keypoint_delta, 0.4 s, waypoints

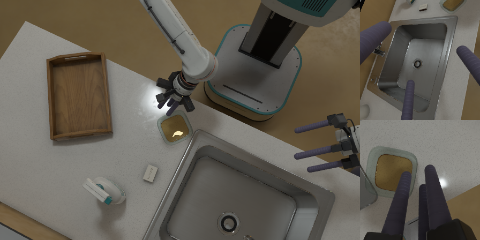R -38 1076 295, -42 86 -29, -91 -38 18, 28. L 345 892 120, -82 55 -16, 0 28 96, 116. Camera 1158, 1 97 23, 100 -1 0

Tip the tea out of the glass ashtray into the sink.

R499507502501498497501499498 L500500501500499500500499500
